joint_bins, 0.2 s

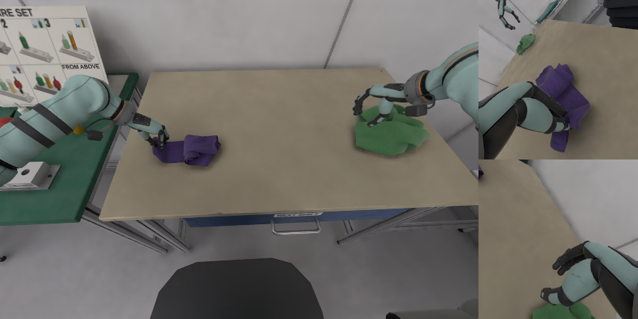R joints 28 70 -1 113 99 -93 40, 487 -348 282, 0 0 -100, 94 34 0, 33, tips 12 17 104, 18 62 105, 4 62 106. L joints 54 59 -43 90 125 -84 -31, 506 217 173, 0 3 -100, -6 100 3, 1, tips 12 -30 106, 19 -44 106, 3 -43 106. Torso joints 238. Base. Head -3 49. Camera 138 -3 630, 55 -3 -83, -5 -100 1

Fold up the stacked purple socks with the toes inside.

128 128 128 128 128 128 128 104 128 128 128 128 128 128 128 128 128 155 125 113 138 121 115 165 1 129 122 125 127 131 127 129 130 126 128 128 128 128 128 128
